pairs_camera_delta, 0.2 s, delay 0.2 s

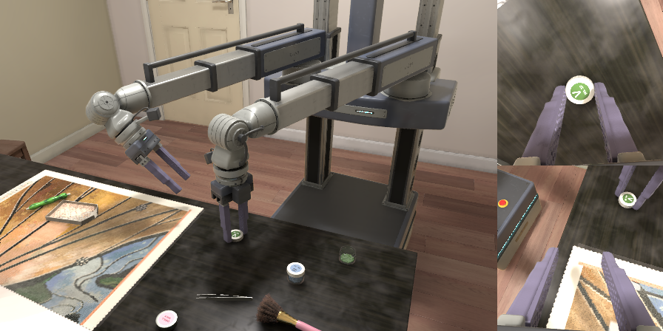R -161 37 966, 69 69 23, -20 49 -85, 50. L -28 145 893, 4 87 49, 77 -34 54, 32. Camera 1227, -4 -87 -49

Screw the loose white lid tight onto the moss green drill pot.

R: position x=-2 y=-28 z=-16 | L: position x=-1 y=-29 z=-16 grip=-32
